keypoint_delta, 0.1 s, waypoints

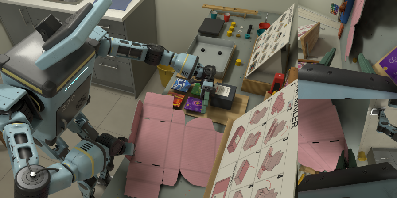R -156 998 689, 28 87 41, -95 18 27, 8. L 204 973 913, -21 25 -95, -5 96 27, 70. Base. Camera 1085, -5 70 71, 100 7 0

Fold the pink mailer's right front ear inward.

R500500500495501501504499499 L496508480 B500500500
